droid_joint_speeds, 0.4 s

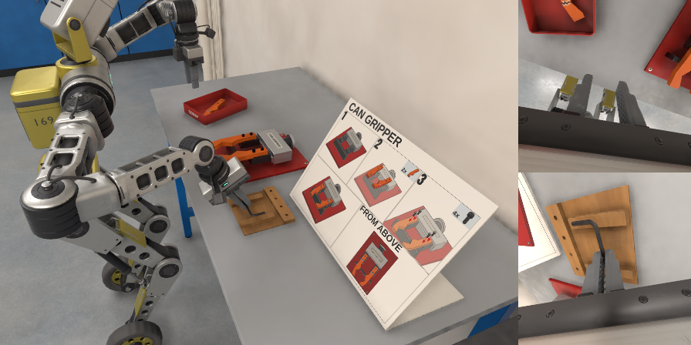R joints 95 106 -100 131 -108 60 119, 359 -407 38, 50 0 -87, -87 -1 -50, 4. L joints 108 21 -80 106 -69 100 98, 346 30 187, 0 0 -100, 16 -99 0, 34. Torso joints 351. Base. Camera 142 -1073 657, 29 75 -60, 93 -36 0

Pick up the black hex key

[0.20, 0.01, 0.28, -0.11, 0.60, 0.17, -1.66, 1.00, 0.00, 0.00, 0.00, 0.00, 0.00, 0.00, 0.00, 0.69, -0.001, 0.000, 0.000, 0.000]
